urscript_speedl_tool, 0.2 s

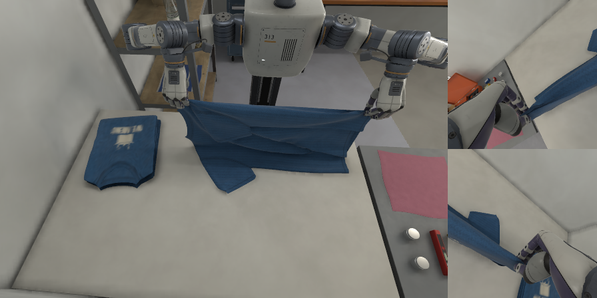R -148 565 555, 1 98 20, -8 20 -98, 0, tips 15 32 124, 21 47 125, 5 46 125, -12 47 122, -28 49 109. L 476 580 507, 2 98 20, 8 -20 98, 1, tips 15 -30 124, 21 -47 124, 3 -46 125, -12 -47 122, -28 -49 109. Base. Camera 1641, -2 84 54, 100 2 0

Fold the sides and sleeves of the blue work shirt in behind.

speedl(in_tool([-0.002, -0.011, -0.005, 0.00, 0.00, 0.00]), a=5) # right
rq_move(255) # right
set_thumb([0.000, 0.000, 0.000]) # right
set_index([0.000, 0.000, 0.000]) # right
set_middle([0.000, 0.000, 0.000]) # right
set_ring([0.000, 0.000, 0.000]) # right
set_little([0.000, 0.000, 0.000]) # right
speedl(in_tool([-0.001, 0.012, -0.002, 0.00, 0.01, -0.01]), a=5) # left
rq_move(255) # left
set_thumb([0.000, 0.000, 0.000]) # left
set_index([0.000, 0.000, 0.000]) # left
set_middle([0.000, 0.000, 0.000]) # left
set_ring([0.000, 0.000, 0.000]) # left
set_little([0.000, 0.000, 0.000]) # left
set_base([0.000, 0.000, 0.00])
